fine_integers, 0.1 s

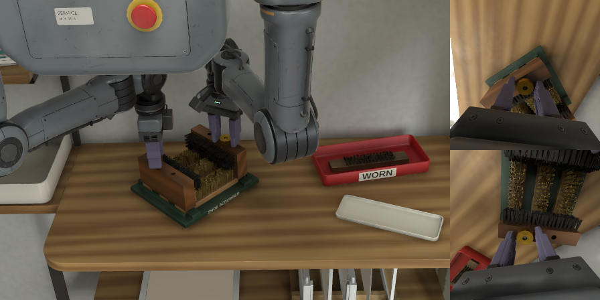R 388 -106 114, 0 0 -100, 42 91 0, 39. L 309 45 116, 0 1 -100, 100 7 0, 39. Base. Camera -925 -237 985, 82 8 -57, 7 -100 -5
38797,-10599,11383,6675,30684,-38,3891,30898,4487,11616,-21374,-22914,-46,3872,0,0,0

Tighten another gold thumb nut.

38782,-10617,11383,-528,31396,-31,3891,30936,4548,11627,-15701,-27215,-46,3872,-4,-1,0
